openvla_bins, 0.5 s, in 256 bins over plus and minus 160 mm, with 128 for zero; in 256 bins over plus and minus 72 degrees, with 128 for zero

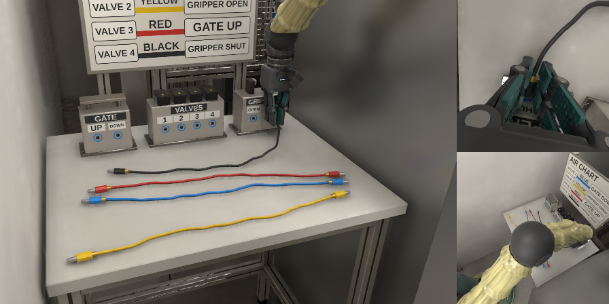R 130 -99 1193, -3 89 45, -93 14 -33, 12. Base. Camera 511, 3 -89 -45

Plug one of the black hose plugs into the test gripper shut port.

129 129 124 127 128 127 1 128 128 128
